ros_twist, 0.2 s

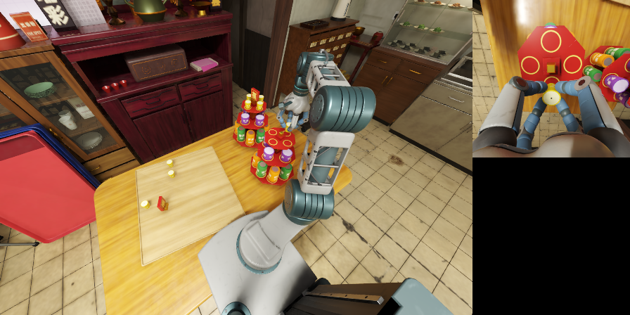R 381 -388 1060, 0 1 -100, 77 -63 -1, 27, tips 0 -23 157, 23 0 157, 0 24 157, -23 0 157. Base. Camera 6 124 1545, 54 -32 -78, -51 -86 0

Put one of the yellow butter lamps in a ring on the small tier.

twist: {linear: {x: 0.004, y: 0.000, z: -0.007}, angular: {x: 0.00, y: 0.00, z: 0.00}}
gripper: {position: 0.012}
thumb: {thumb_x: 0.000, thumb_y: 0.000, thumb_z: 0.000}
index: {index_x: 0.000, index_y: 0.000, index_z: 0.000}
middle: {middle_x: 0.000, middle_y: 0.000, middle_z: 0.000}
ring: {ring_x: 0.000, ring_y: 0.000, ring_z: 0.000}
cmd_vel: {linear: {x: 0.000, y: 0.000}, angular: {z: 0.00}}
